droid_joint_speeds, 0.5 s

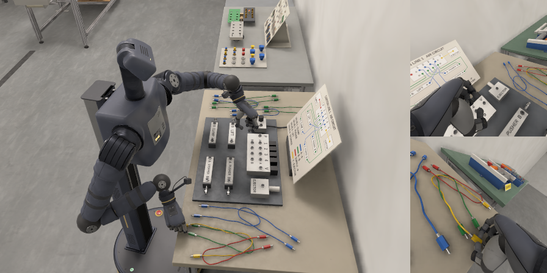R joints -27 23 -36 139 -37 -98 94, 270 -197 5, 14 10 -98, 56 -83 0, 2, tips 18 34 106, 19 58 108, 7 45 64, -10 43 58, -21 42 52. L joints 30 61 -19 133 67 -78 48, 441 201 241, -6 -34 -94, -98 17 0, 11, tips 17 -28 106, 18 -66 108, 6 -44 74, -10 -40 66, -21 -39 60. Torso joints 718. Base. Camera 649 -961 1250, -24 71 -66, 96 29 -4

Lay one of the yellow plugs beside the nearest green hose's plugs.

[-0.09, -0.20, 0.14, -0.01, -0.13, -0.04, 0.10, 1.00, 0.000, 0.000, 0.000, 0.000, 0.000, 0.000, 0.000, 0.000, 0.000, 0.000, 0.000, 0.000, 0.000, 0.000, 0.000, 0.00, 0.00, 0.00, 0.00, 0.00, 0.00, 0.00, 0.88, 0.000, 0.000, 0.000, 0.000, 0.000, 0.000, 0.000, 0.000, 0.000, 0.000, 0.000, 0.000, 0.000, 0.000, 0.000, 0.001, 0.000, 0.000, 0.000]
